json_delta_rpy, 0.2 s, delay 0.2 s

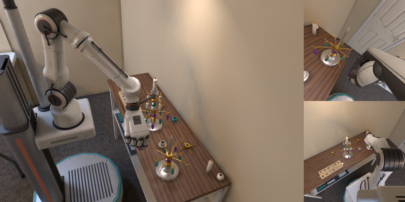R 375 -308 158, -5 7 -100, -4 -100 -7, 0, tips 28 50 177, 30 81 178, 8 57 91, -14 54 84, -30 54 77. Base. Camera 170 -952 945, 30 74 -60, 93 -36 3

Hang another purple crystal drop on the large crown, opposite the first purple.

{"arm": {"position": {"x": 2.3, "y": -40.4, "z": -8.7}, "rotation": {"roll": -0.5, "pitch": 0.2, "yaw": 2.7}}}
